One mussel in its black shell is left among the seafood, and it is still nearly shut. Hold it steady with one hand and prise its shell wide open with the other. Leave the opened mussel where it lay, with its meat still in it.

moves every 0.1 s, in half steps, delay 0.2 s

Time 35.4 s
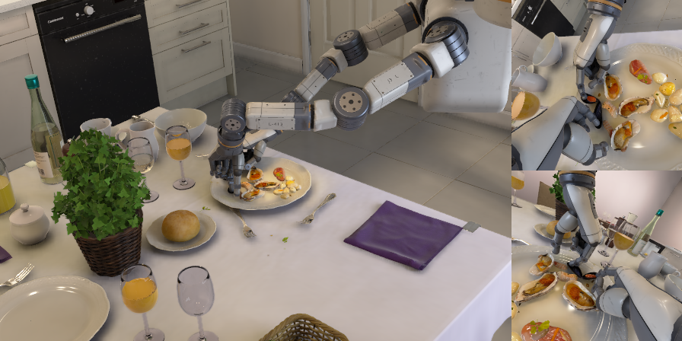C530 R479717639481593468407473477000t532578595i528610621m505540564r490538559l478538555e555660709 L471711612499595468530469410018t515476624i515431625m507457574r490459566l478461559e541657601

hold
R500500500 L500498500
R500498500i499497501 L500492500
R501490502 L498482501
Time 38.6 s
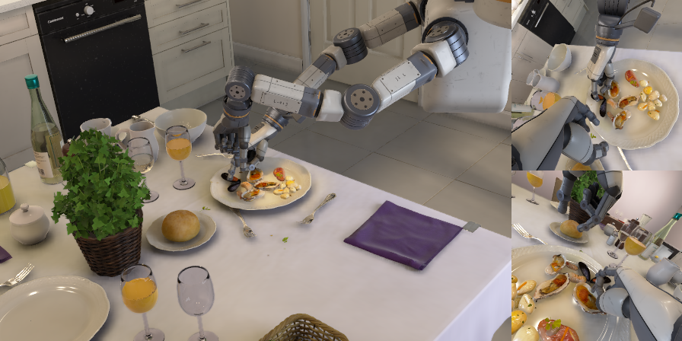C530 R482716636488596473408479467000t532578595i529610622m505540564r490538559l478538555e554657706 L477689605500595467530469410018t515476624i515430625m507457574r490459566l478461559e544651592

hold
R500496500
R500490503
R502478506i500500501
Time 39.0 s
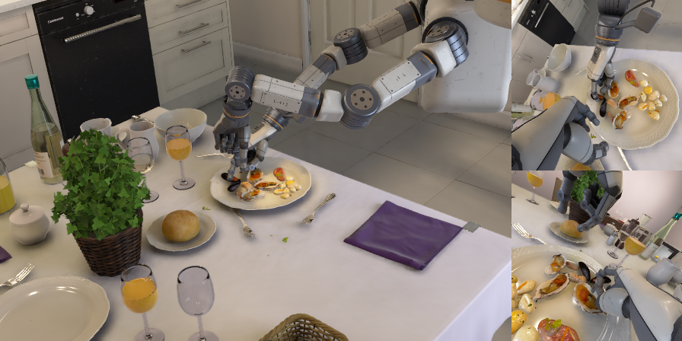C530 R482716636488596473408479467000t532578595i529610621m505540564r490538559l478538555e554657706 L477689605500595467530469410018t515476624i515430625m507457574r490459566l478461559e544651592

R504462515
R510444528e490482557
R520434546i500499500
R523438553
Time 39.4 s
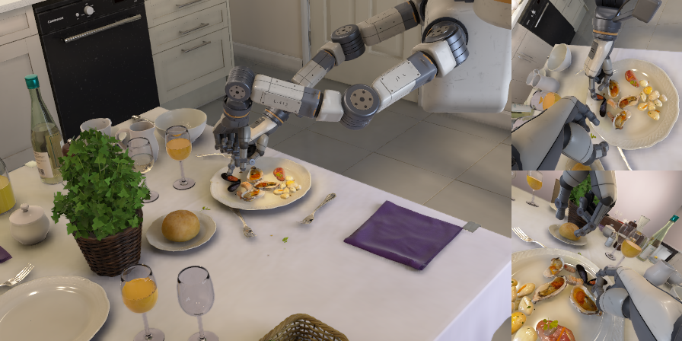C530 R483709639488596473408479467000t532578595i529611622m505540564r490538559l478538555e552654714 L477689605500595467530469410018t515476624i515430625m507457574r490459566l478461559e544651592

R521456548
R512474531
R506490513
hold
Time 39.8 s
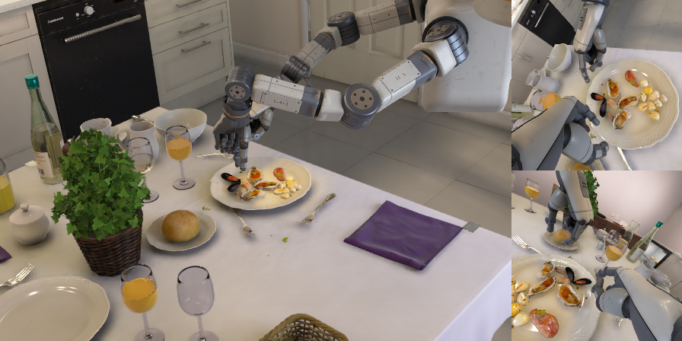C530 R487697649488596473408479467000t532578595i529610621m505540564r490538559l478538555e552650729 L477689605500595467530469410018t515476624i515430625m507457574r490459566l478461559e544651592

hold
hold
hold
hold
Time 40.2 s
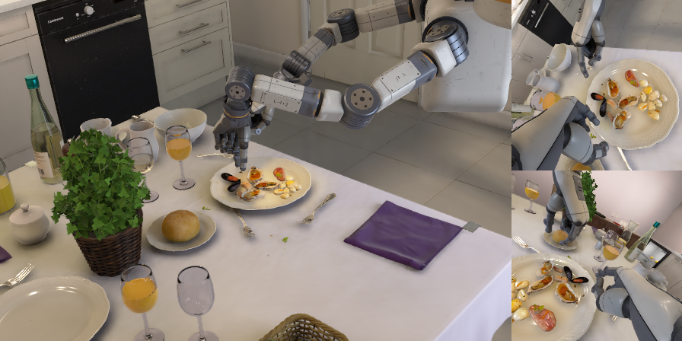C530 R487697650488596473408479467000t532578595i529610621m505540564r490538559l478538555e552650729 L477689605500595467530469410018t515476624i515430625m507457574r490459566l478461559e544651592

hold
hold
hold
hold
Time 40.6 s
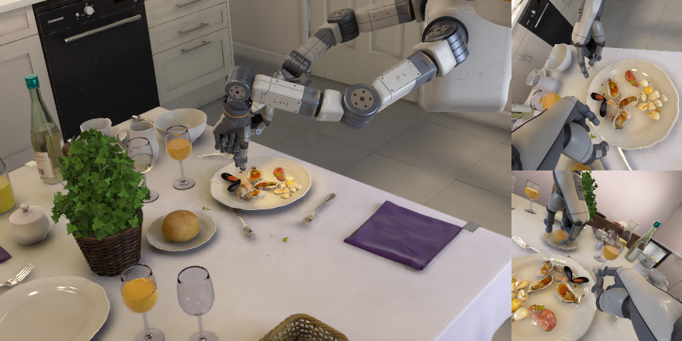C530 R487697650488596473408479467000t532578595i529610621m505540564r490538559l478538555e552650729 L477689605500595467530469410018t515476624i515430625m507457574r490459566l478461559e544651592

hold
hold
hold
hold
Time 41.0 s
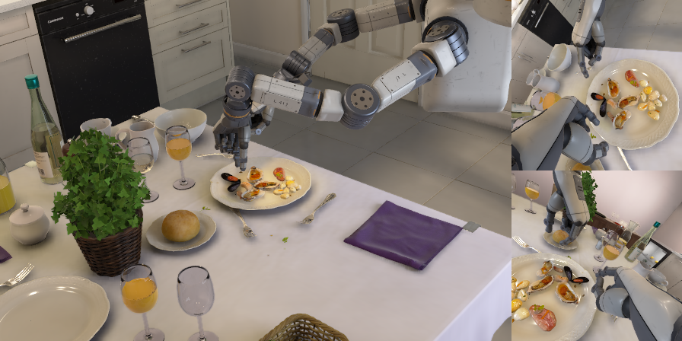C530 R487697650488596473408479467000t532578595i529610621m505540564r490538559l478538555e552650729 L477689605500595467530469410018t515476624i515430625m507457574r490459566l478461559e544651592

done
